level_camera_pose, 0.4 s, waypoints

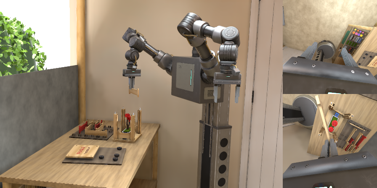R -59 278 2111, 0 100 0, -91 0 -42, 5. L 380 235 1418, 1 100 0, -100 1 7, 80. Base. Camera 618, 0 15 99, 100 -2 0
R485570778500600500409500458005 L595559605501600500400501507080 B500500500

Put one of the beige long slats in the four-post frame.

R493583776500600500400500503000 L595559605500600500400500507080
